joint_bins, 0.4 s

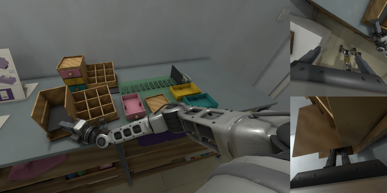R joints 52 11 -95 69 105 33 47, 553 114 907, 73 68 0, 0 0 -100, 16. L joints 104 67 -78 102 101 -113 38, 401 340 1158, 0 0 -100, 0 -100 0, 110. Torso joints 461. Base. Head -30 41. Camera 113 -41 1342, 65 -37 -66, -49 -87 0

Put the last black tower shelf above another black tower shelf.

128 173 122 191 154 137 92 36 128 128 128 128 128 128 128 255 128 128 128 128 128 128
